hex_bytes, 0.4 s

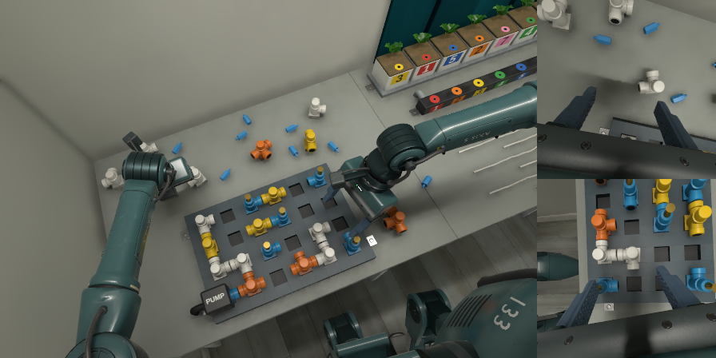R 110 681 246, -35 91 -21, -51 -1 86, 80. L -265 691 332, -14 93 33, 92 0 39, 80. Base. Camera 798, -6 90 44, 100 6 0

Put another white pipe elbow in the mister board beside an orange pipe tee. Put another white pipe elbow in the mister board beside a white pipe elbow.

39196F6946DB6A3B24464B906CE9A77D99E782244C800800800
